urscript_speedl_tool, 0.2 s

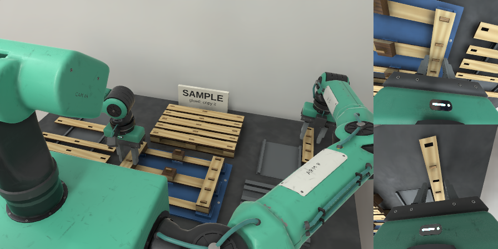R 416 698 846, -9 100 2, 95 9 -31, 45. L -189 677 726, 0 100 0, -95 0 30, 35. Base. Camera 731, -1 60 80, 100 1 0

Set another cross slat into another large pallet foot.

speedl(in_tool([0.000, 0.000, 0.000, 0.00, 0.00, 0.00]), a=5) # right
rq_move(151) # right
speedl(in_tool([0.002, -0.002, 0.016, 0.00, 0.00, 0.00]), a=5) # left
rq_move(255) # left
set_base([0.000, 0.000, 0.00])
